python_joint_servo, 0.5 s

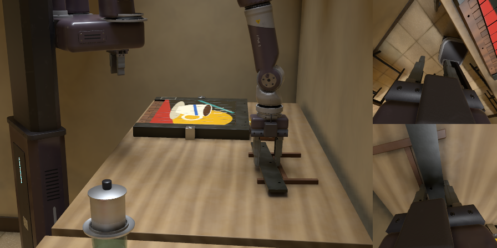R joints 51 73 17 77 0 13 74, 313 -506 25, 0 0 -100, -82 57 0, 44. L joints 32 25 47 109 9 -2 -41, 281 326 159, 0 1 -100, 0 -100 -1, 50. Torso joints 891. Base. Camera -529 -1384 456, 53 80 -26, 83 -55 0
right.servo_j([0.898, 1.275, 0.302, 1.339, -0.003, 0.226, 1.283])
right.gripper.move(0.044)
left.servo_j([0.556, 0.442, 0.818, 1.905, 0.157, -0.027, -0.712])
left.gripper.move(0.050)
torso.move(0.891)
base.move(0.000, 0.000, 0.000)

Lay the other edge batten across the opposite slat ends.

right.servo_j([0.893, 1.129, 0.325, 1.460, 0.014, 0.227, 1.250])
right.gripper.move(0.034)
left.servo_j([0.558, 0.442, 0.817, 1.905, 0.156, -0.028, -0.713])
